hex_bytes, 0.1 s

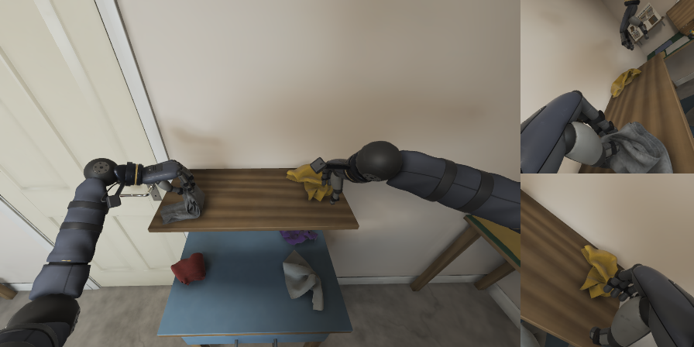R 198 394 424, 0 100 9, -1 -9 100, 55, tips 15 12 124, 21 82 125, 4 82 125, -12 82 121, -28 84 109. L -222 428 467, 45 86 25, -82 51 -28, 5, tips 14 -30 125, 22 -50 125, 4 -50 127, -13 -47 121, -28 -49 110. Base. Head 0 38. Camera 1638, 0 62 79, 100 0 0

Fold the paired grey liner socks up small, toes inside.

8008008008008008006DF8008008008008008008008008008008008008008008008068577DB8557E17BEFF3800800800800800800800800800800800800800800800800800800800800
